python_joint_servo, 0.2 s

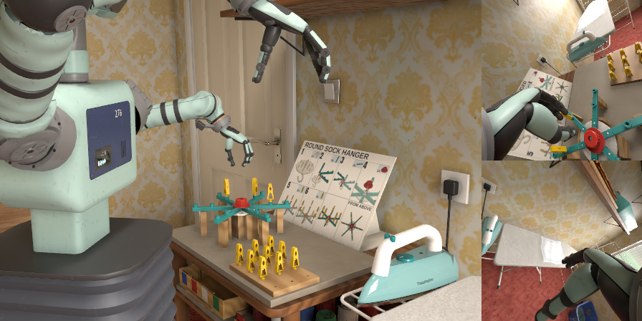R joints 121 69 -78 107 -119 102 -146, 452 -146 538, 0 0 -100, 100 0 0, 81, tips 13 -10 103, 18 89 104, 3 90 105. L joints -50 57 55 121 106 -75 10, 220 542 254, 0 1 -100, -100 2 0, 22, tips 13 -22 105, 17 -56 105, 3 -56 105. Torso joints 335. Base. Camera 534 -905 567, -20 96 -20, 98 20 -3
right.servo_j([2.110, 1.203, -1.366, 1.864, -2.073, 1.785, -2.557])
right.gripper.move(0.081)
right.move_thumb(0.013, -0.010, 0.103)
right.move_index(0.018, 0.089, 0.104)
right.move_middle(0.003, 0.090, 0.105)
left.servo_j([-0.875, 0.989, 0.961, 2.119, 1.849, -1.317, 0.177])
left.gripper.move(0.022)
left.move_thumb(0.013, -0.022, 0.105)
left.move_index(0.017, -0.056, 0.105)
left.move_middle(0.003, -0.056, 0.105)
torso.move(0.335)
base.move(0.000, 0.000, 0.000)

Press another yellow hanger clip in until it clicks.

right.servo_j([2.109, 1.203, -1.366, 1.864, -2.073, 1.783, -2.556])
left.servo_j([-0.830, 1.088, 0.909, 2.178, 1.859, -1.297, 0.236])
left.move_middle(0.003, -0.057, 0.105)
